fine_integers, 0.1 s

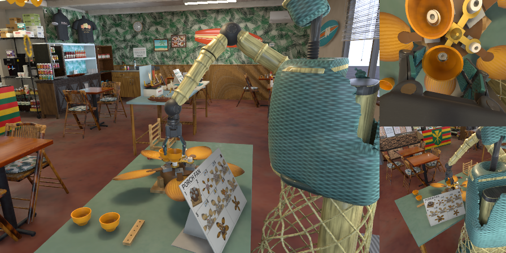R 623 217 979, 0 0 -100, -76 -65 0, 81. Base. Camera -289 1186 1491, 62 -74 -27, -77 -64 -2
62342,21674,97856,-28533,13105,51,8116,0,0,0

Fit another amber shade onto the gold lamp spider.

62494,21554,97338,-28515,12947,95,8044,3,0,-2
